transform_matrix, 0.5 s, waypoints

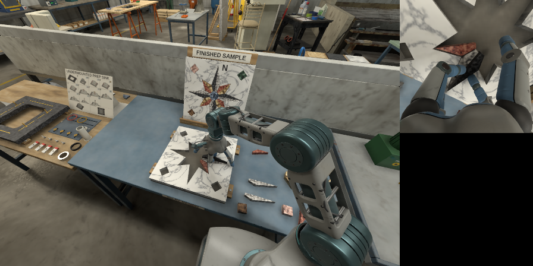R 451 255 50, 2 0 -100, 99 -11 1, 12, tips 0 -14 157, 97 0 156, 0 17 157, -98 0 156. Base. Camera 16 187 693, 65 21 -73, 30 -95 0
matrix: 0.107 0.994 0.015 0.451 0.994 -0.107 0.002 0.255 0.003 0.015 -1.000 0.050; gripper: 0.012; thumb: 0.000 -0.014 0.157; index: 0.097 0.000 0.156; middle: 0.000 0.017 0.157; ring: -0.098 0.000 0.156
base: 0.000 0.000 0.000

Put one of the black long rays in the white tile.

matrix: 0.115 0.993 0.015 0.450 0.993 -0.116 0.002 0.252 0.003 0.015 -1.000 0.061; gripper: 0.034; thumb: 0.000 -0.027 0.157; index: 0.112 0.000 0.148; middle: 0.000 0.028 0.157; ring: -0.113 0.000 0.147
